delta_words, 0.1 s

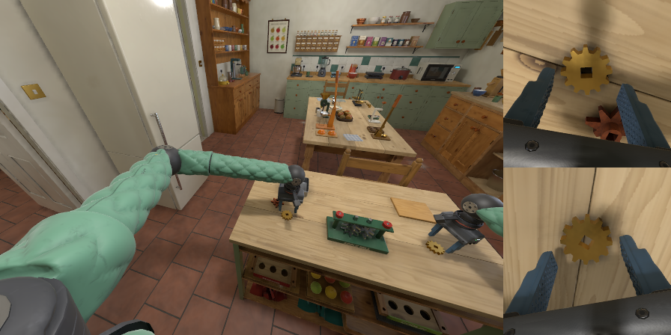R 759 650 384, -1 100 0, -9 0 100, 62. L 171 647 553, -1 100 0, -98 -1 18, 62. Base. Camera 1499, 0 58 81, 100 1 0

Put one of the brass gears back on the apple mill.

R right 0 L down 14 ccw 1 open 8 B500500500
